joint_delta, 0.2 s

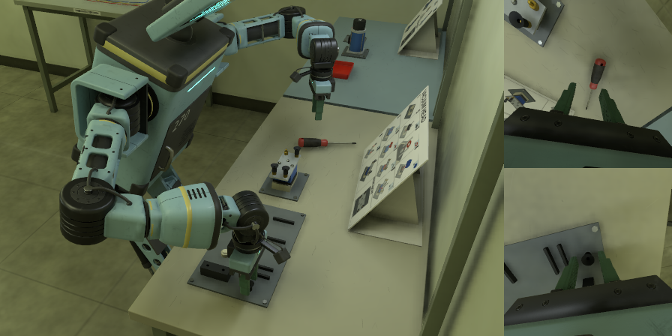R joints 105 71 -95 110 83 -78 40, 441 -387 31, 1 1 -100, -1 -100 -1, 37. L joints 118 57 -91 119 95 -92 -93, 431 257 147, -1 0 -100, -42 91 0, 44. Torso joints 439. Base. Camera 694 -1068 856, -28 77 -57, 94 35 1

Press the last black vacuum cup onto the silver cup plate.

R499500500499500501499500 B500500500
